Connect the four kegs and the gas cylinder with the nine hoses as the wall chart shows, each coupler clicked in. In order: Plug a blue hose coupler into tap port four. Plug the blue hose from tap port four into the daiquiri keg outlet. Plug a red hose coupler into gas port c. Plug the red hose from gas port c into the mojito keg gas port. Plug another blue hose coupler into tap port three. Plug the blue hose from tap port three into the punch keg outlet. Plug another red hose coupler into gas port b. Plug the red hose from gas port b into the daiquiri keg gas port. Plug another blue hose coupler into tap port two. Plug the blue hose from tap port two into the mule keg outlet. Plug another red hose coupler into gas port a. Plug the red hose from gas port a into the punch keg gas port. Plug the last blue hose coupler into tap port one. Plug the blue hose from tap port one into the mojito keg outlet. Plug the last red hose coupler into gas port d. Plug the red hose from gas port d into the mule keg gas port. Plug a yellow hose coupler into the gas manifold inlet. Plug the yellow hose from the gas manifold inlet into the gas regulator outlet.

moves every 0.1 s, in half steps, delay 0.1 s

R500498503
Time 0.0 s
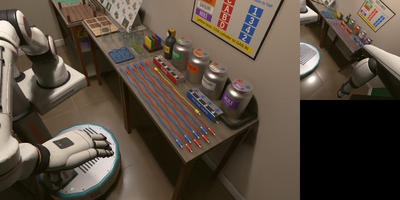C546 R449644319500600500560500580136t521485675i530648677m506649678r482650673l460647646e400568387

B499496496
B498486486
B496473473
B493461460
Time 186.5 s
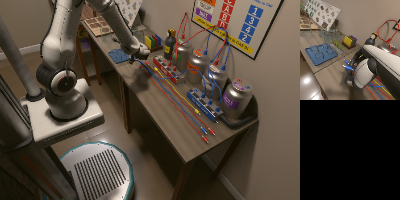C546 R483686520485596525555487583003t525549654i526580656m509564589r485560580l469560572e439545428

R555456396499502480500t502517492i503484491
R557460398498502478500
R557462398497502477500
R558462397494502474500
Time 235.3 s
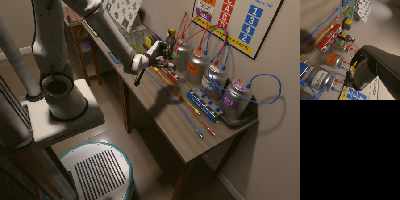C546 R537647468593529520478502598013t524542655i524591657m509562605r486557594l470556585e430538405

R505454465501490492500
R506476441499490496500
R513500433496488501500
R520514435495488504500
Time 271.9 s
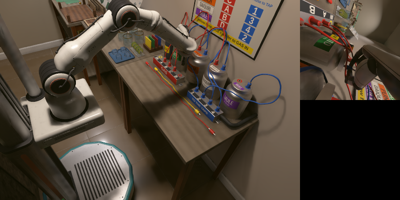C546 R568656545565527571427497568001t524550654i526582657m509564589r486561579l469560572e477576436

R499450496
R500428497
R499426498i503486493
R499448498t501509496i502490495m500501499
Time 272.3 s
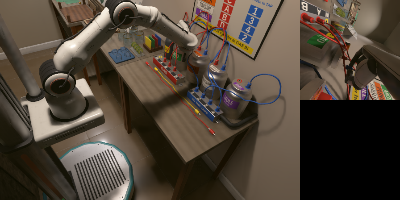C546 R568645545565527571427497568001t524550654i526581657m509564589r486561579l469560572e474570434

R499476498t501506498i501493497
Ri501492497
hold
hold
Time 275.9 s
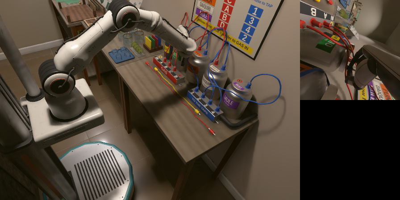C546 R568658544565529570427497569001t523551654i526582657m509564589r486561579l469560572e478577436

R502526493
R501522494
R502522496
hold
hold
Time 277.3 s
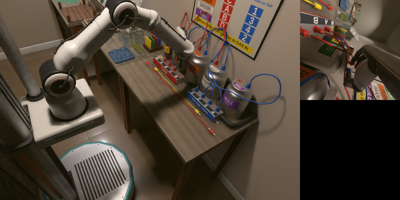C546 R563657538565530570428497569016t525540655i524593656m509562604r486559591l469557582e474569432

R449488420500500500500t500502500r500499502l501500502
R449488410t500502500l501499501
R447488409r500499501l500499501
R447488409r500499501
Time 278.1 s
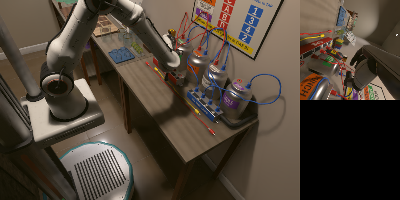C546 R539653501565529570428497569013t524542655i524592656m509562605r486557594l469555584e459550413

R449488410
R446488407
R451488416
R470492450
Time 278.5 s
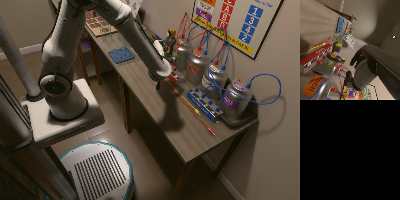C546 R528650482565529570428497569013t524543655i524592656m509562605r486557594l470556584e450544405

hold
R500500500
hold
hold
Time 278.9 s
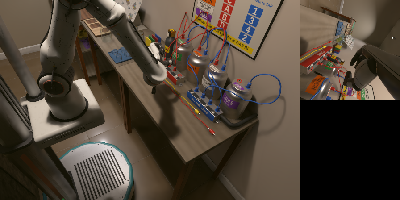C546 R525650478565530570428497569013t524542655i524592656m509562605r486557594l470555584e449544404

hold
R501470494498504501500
R503444485497508505500
R510450448494520518500
R519480412491530530500
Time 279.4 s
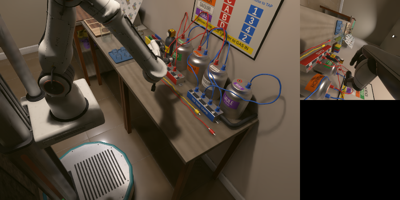C546 R526643475567533566431496572013t524543655i524592656m509562605r486557594l470556584e438540402

R525510397491536540500
R528532398492540550500
R530546407494540553500
R532550412494542553500
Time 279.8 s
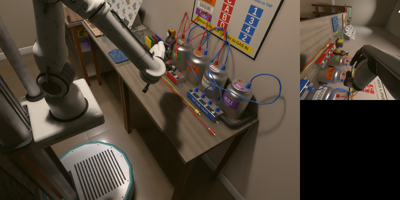C546 R532648453567559545457482588013t524542655i525592656m509562605r486557594l470555584e435539398

R534548418494542551500
R538546423496540549500
R542546428498540545500
R549548430497542544500
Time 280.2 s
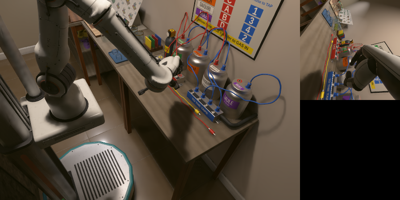C546 R539659434551582527493473596013t524542655i525592656m509562605r486557594l470555584e442541395

R553548432497542541500
R555546438499542537500
R559546440500544536500
R563546441499544534500
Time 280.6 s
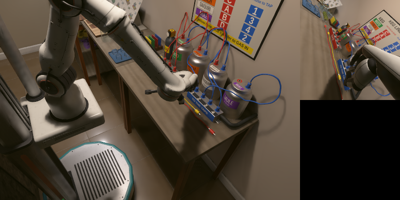C546 R549670419529595515530477592013t524542655i525592656m509562605r486557594l470555584e454546391

R569548445499544531500
R571552451500542526500
R576560454500544526500
R578568460500544523500
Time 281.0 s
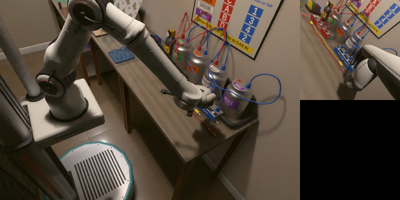C546 R563682407508599510562487577013t524542655i525592656m509562605r486557594l470555584e467556388

R581582473501542520500
R578588489501536517500
R564582503502528512500
R544564513499518506500
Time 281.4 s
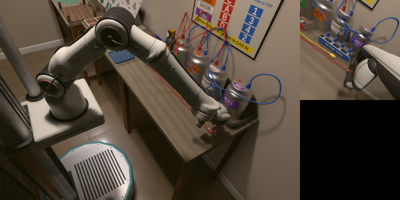C546 R580699402494599512583499556013t524542655i525592656m509562605r486557594l470555584e483572386

R520534512497510500500
R506510508
hold
R498498501500500497500
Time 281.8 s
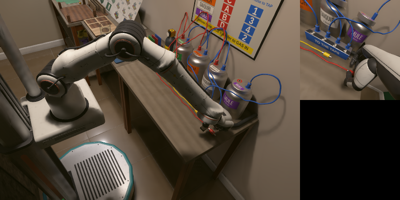C546 R584706403492599512587501550013t524542655i525592656m509562605r486557594l470555584e485576388

hold
hold
hold
hold
R497498503
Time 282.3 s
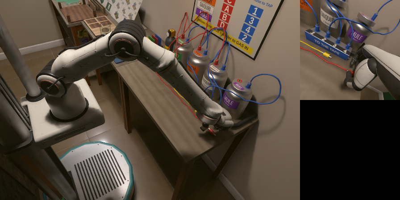C546 R584706404493599512587500550013t524542655i525592656m509562605r486557594l470555584e485576387

R495498504
hold
hold
hold
R500520503
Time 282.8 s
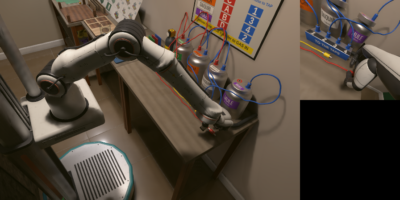C546 R584706404493599512587500550013t524542655i525592656m509562605r486557594l470555584e485576388

R500542503
R496544501
R487526493500500500500
R460512479
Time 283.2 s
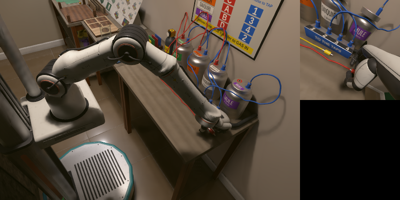C546 R584713404493599512586500550013t524542655i525592656m509562605r486557594l470555584e488580387

R434502466
R422496463
R420498467
R422500473
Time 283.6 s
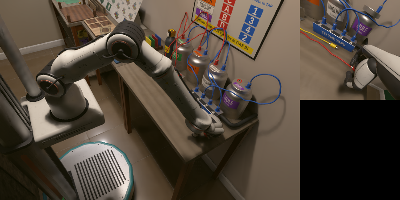C546 R570714397494599512587499550013t524542655i525592656m509562605r486557594l470555584e482572383

R422500476
R424500479
R428500484i500499500
R451498490
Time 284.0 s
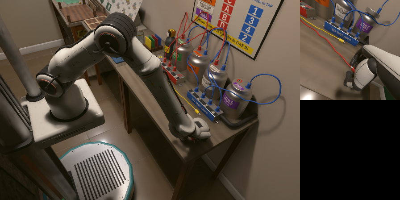C546 R554714392494599512587499550013t524542655i525592656m509562605r486557594l470555584e476566380

R473492496
R494472499
R504456502
R504464502
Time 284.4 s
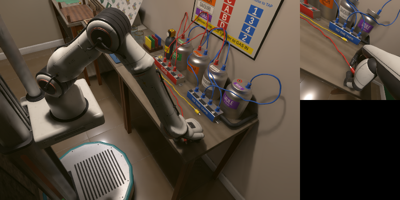C546 R549711391494599512587500550013t524542655i525591656m509562605r486557594l470555584e472562380

hold
R498498501
hold
R498494504
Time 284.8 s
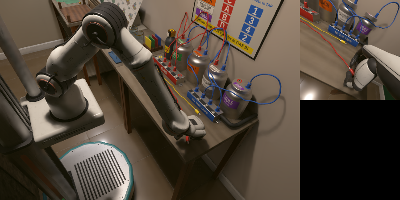C546 R550708391493599512586500550013t524542655i525591656m509562605r486557594l470555584e471561381

R495468509499500496500
R489440522501502492500
R476426550507506489500
R463432576515512490500
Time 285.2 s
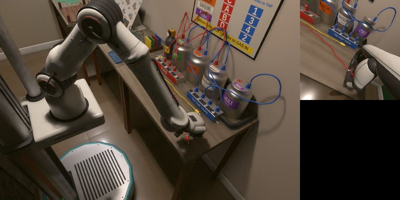C546 R549699395497599513587496549013t524542655i525591656m509562605r486557594l470555584e464554385

R456450589521514494500
R456470592522514498500
R456486589520514499500
R458492585519514498500
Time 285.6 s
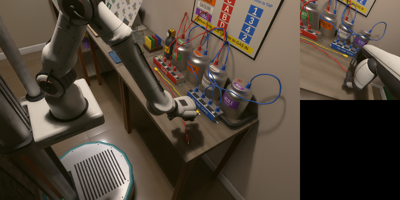C546 R541690414504597526591486538013t524542655i525591656m509562605r486557594l470555584e454547392

R461494583517514499500
R465496577514512499500
R463498576512512498500
R464498573512512498500
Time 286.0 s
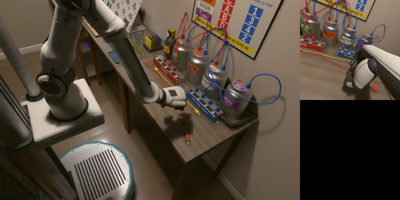C546 R533688432508593536594481527013t524542655i525591656m509562605r486557594l470555584e451545399

R468496569507510497500
R474492570506508495500
R486484575507506492500
R499476578505506491500
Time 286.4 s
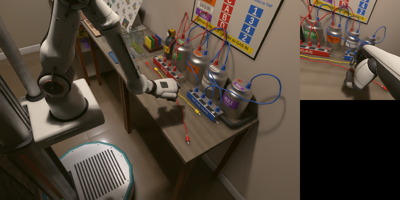C546 R527687448514591539596477519013t524542655i525591656m509562605r486557594l470555584e448543407

R498474581504504489500
R493476580504504489500
R483482578504504492500
R473488578502504493500
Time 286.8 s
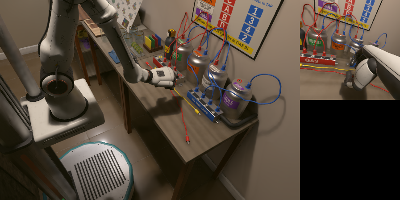C546 R527682466522589541594470514013t524542655i525591656m509562605r486557594l470555584e444543415

R464496573501504494500
R456504566500506497500
R448512557497506500500
R443518551496504501500
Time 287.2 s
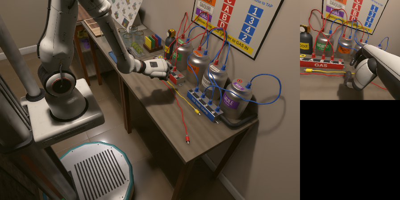C546 R519682482526588540594467510013t524542655i525591656m509562605r486557594l470555584e440544424

R443520544496504501500
R446520541494506502500
R456510551496508501500
R465500562499510498500
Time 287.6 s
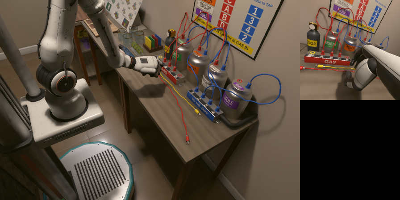C546 R507686491528590534594468507013t524542655i525591656m509562605r486557594l470555584e436545433

R468496569500510500500
R468496569500512500500
R468496569501514502500
R467498570503516503500
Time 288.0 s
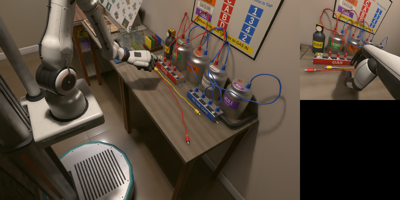C546 R501686506532589532594467498013t524542655i525591656m509562605r486557594l470555584e430548442

R469500573505518506500
R469502576505518509500
R472506577506520511500
R476514578507522512500
